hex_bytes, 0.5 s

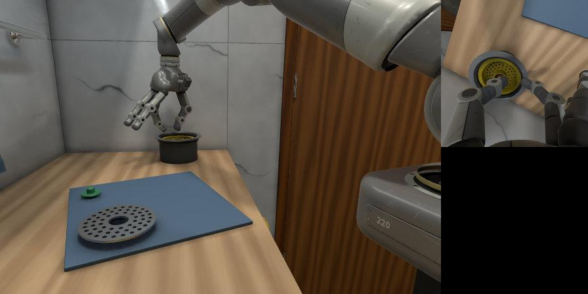R -158 137 884, -4 100 4, -78 -1 -62, 25, tips 0 -25 176, 30 124 157, 0 23 178, -30 124 157. Base. Camera 262, 0 23 97, 100 0 0

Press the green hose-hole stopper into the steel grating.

AC3D3F7C980A7F871CE1C8007FA8128008297D780081381280081B7E6800800800
